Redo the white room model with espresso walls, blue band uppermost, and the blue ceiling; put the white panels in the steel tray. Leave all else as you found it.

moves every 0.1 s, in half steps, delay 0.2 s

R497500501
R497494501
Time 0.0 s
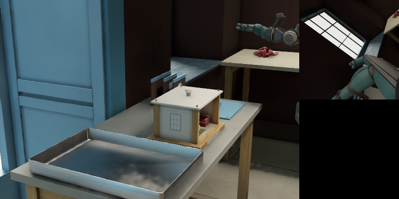C517 R595548682401483503501510600081t513490603i518589604m503590605e690517609

R497480501e500482500
R499462502e503464499
R499446502e503450499
R499436502e508448497
R498438499e505448498
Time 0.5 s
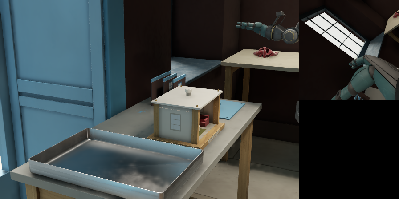C517 R595545682401483503501510600081t513490603i518589604m503590605e690515609

R498444499e503446499
R497456501e492442503
Re489456504
R497488501
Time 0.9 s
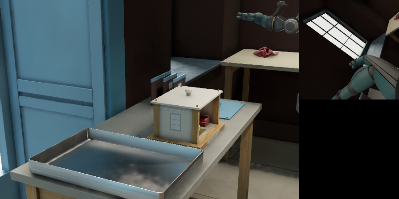C517 R595535682401483503501510600081t513490603i518589604m503590605e691506609

hold
hold
hold
hold
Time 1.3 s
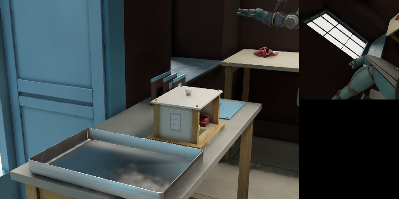C517 R595532682401483503501510600081t513490603i518589604m503590605e690501609

R495506502499500497500
R484524501495498491500
R469552501489496481500e471492519
R452582499485494471500e453488529
R441610494481494460500e435486534
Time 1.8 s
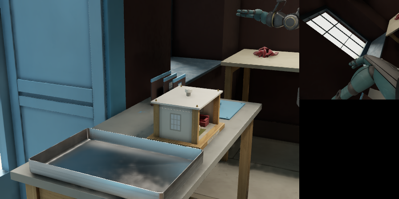C517 R594534682401486503501511599081t513490603i518589604m503590605e689500609

R435630487482492449500e416486527
R435640478484492439500e400488515
R440640472491490434500e389494496
R447628466499490433500e385498476
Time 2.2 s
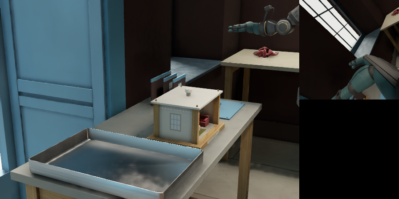C517 R584552681400508499501521598081t513490603i518589604m503590605e680498614

R455606465507492435500e391506455
R461576466516492439500e402510436
R466546468521492446500e420516422
R468518469526494455500
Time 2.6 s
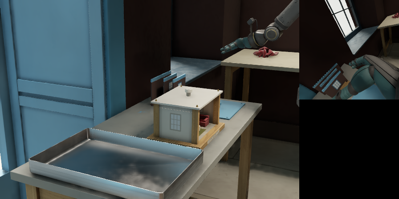C517 R576574675410544494504521598081t513490603i518589604m503590605e661498612

R470498470525494465500
R473486474523496475500
R479480479517496484500
R486486487511498490500
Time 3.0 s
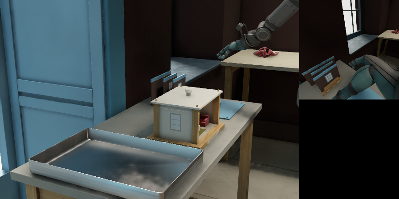C517 R572579671423564497504508600081t513490603i518589604m503590605e650500599

hold
hold
hold
hold
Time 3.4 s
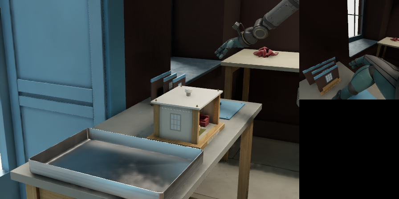C517 R570577668428569502502500600081t513490603i518589604m503590605e647502592

B500501500
B501506498
B503514495
B504522492
B506531489
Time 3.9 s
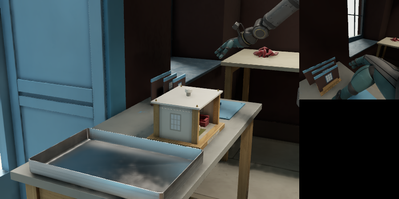C517 R570577668428569502503500600081t513490603i518589604m503590605e647503591

B508539486
B509546483
B510552481
B512558479
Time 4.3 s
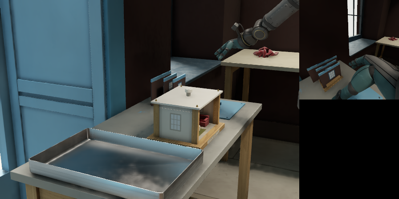C517 R568577659428569504506500600081t513490603i518589604m503590605e642503580

B513563477
B514566476
B514568475
B514569474
